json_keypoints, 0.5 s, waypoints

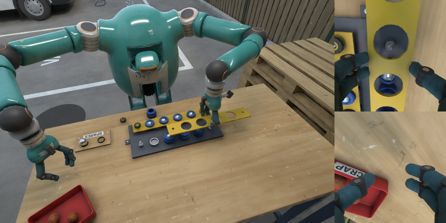R 531 -384 931, 14 10 -99, -81 59 -5, 42, tips 0 -30 145, 12 29 147, -12 29 147. L 462 190 937, -2 1 -100, 100 1 -2, 52, tips 0 34 145, 12 -35 146, -12 -35 146. Base. Camera 924 -73 1493, -70 14 -70, 24 97 -5
{"right": {"points": [514.4, -395.8, 1048.8, 555.8, -402.2, 932.2, 506.0, -365.8, 928.9], "thumb": [0.0, -29.9, 145.1], "index": [11.5, 29.0, 146.9], "middle": [-11.5, 29.1, 146.5]}, "left": {"points": [463.8, 188.7, 1056.7, 497.7, 189.7, 936.1, 426.1, 189.4, 937.2], "thumb": [0.0, 33.8, 144.7], "index": [11.5, -34.9, 146.2], "middle": [-11.5, -34.9, 146.3]}, "base": [0.0, 0.0, 0.000]}

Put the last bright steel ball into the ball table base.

{"right": {"points": [379.4, -345.3, 1037.2, 410.2, -346.4, 917.2, 348.2, -345.6, 917.3], "thumb": [0.0, -30.0, 145.1], "index": [11.5, 29.1, 146.8]}, "left": {"points": [463.7, 188.7, 1057.3, 490.1, 189.7, 936.9, 433.7, 189.4, 937.8], "thumb": [0.0, 4.7, 135.6], "index": [11.5, -9.5, 139.7], "middle": [-11.5, -9.9, 140.3]}, "base": [0.1, 0.0, 0.000]}
